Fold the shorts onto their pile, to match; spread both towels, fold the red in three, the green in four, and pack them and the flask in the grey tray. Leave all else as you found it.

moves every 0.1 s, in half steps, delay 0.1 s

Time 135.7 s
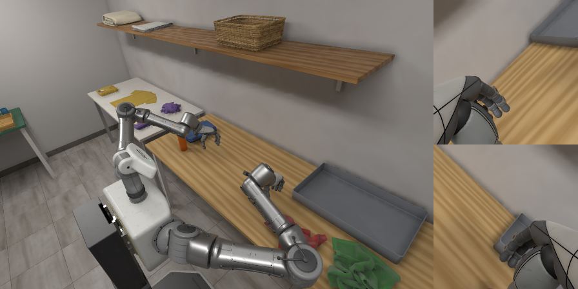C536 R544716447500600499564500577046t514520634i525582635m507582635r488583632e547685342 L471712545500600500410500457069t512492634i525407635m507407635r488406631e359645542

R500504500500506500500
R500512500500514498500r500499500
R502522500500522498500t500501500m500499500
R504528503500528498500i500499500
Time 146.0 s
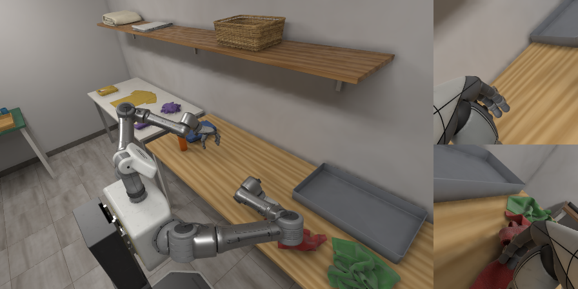C536 R550768450505600497586494449039t514523635i525578636m507578635r489579631e547695383 L470712546500600500410500457069t512492634i525407635m507407635r488406631e359645542

R500498498500510500500t499496500i500504500m500504500r500504500e497488518
R498500498500508500500t500499500i500501500m500501500r500501500e498490514
R498500498502508500500t499496500i500504500m500504500r500504500e498494512
R498502498502508502500t500499500i500500499m500501500r500501500e498498510
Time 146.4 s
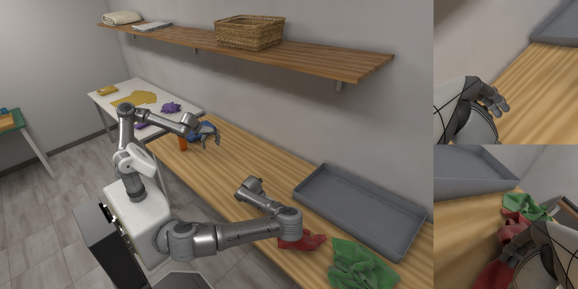C536 R550768450505600496582494443045t514521635i525582636m507581636r489582631e547692385 L470712546500600500410500457069t512492634i525407635m507407635r488406631e359645542

R500498500500508502500t499496500i500504500m500504500r500504500
Rt499493500i500506500m500506500r500506500e498492514
R500498498500502500500t499492499i500508500m500507500r500508500
hold
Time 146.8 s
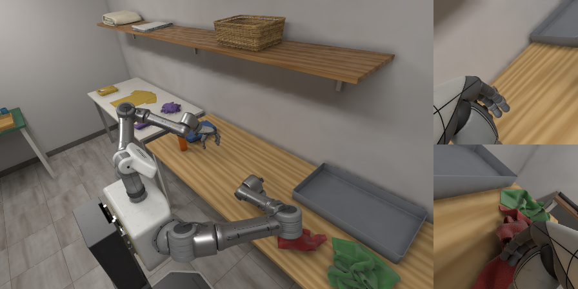C536 R550769451504600496580494440055t513515635i525587636m507587636r489587631e547691387 L470712546500600500410500457069t512492634i525407635m507407635r488406631e359645542

hold
Rt500499500
hold
R498504498
R498516498e499498508
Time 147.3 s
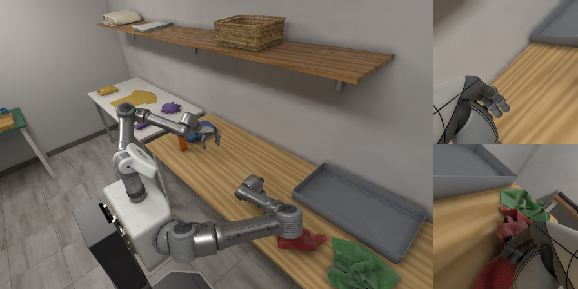C536 R550769450504600496579495440063t512511634i525591635m507590636r489591631e547691387 L470712546500600500410500457069t512492634i525407635m507407635r488406631e359645542

R498526498e496504514
R498528498e496510510
R498524498
R498524498m500501500
